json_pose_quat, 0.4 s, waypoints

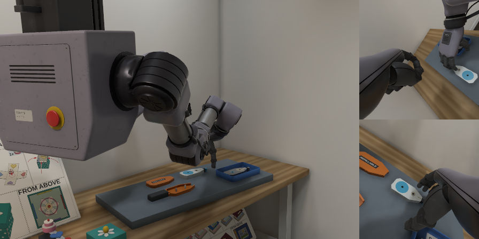R 633 -71 86, -8 4 -100, 43 90 0, 82, tips 15 -2 124, 25 95 125, 5 95 125, -15 95 122, -38 94 107. L 664 68 262, 5 13 -99, -72 69 5, 0, tips 33 -78 94, 26 -110 121, 5 -40 64, -11 -38 59, -27 -36 54. Base. Camera -645 -607 543, 88 44 -21, 44 -90 -3
{"right": {"position": [0.633, -0.071, 0.086], "rotation": [0.041, -0.222, -0.974, -0.010], "gripper": 0.082, "thumb": [0.015, -0.002, 0.124], "index": [0.025, 0.095, 0.125], "middle": [0.005, 0.095, 0.125], "ring": [-0.015, 0.095, 0.122], "little": [-0.038, 0.094, 0.107]}, "left": {"position": [0.664, 0.068, 0.262], "rotation": [0.046, -0.393, 0.917, 0.049], "gripper": 0.000, "thumb": [0.033, -0.078, 0.094], "index": [0.026, -0.110, 0.121], "middle": [0.005, -0.040, 0.064], "ring": [-0.011, -0.038, 0.059], "little": [-0.027, -0.036, 0.054]}, "base": [0.000, 0.000, 0.000]}

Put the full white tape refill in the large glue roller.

{"right": {"position": [0.612, -0.015, 0.086], "rotation": [0.041, -0.220, -0.975, -0.015], "ring": [-0.015, 0.096, 0.122], "little": [-0.038, 0.094, 0.108]}, "left": {"position": [0.665, 0.069, 0.262], "rotation": [0.048, -0.392, 0.917, 0.048], "thumb": [0.033, -0.078, 0.095], "middle": [0.005, -0.040, 0.065]}}
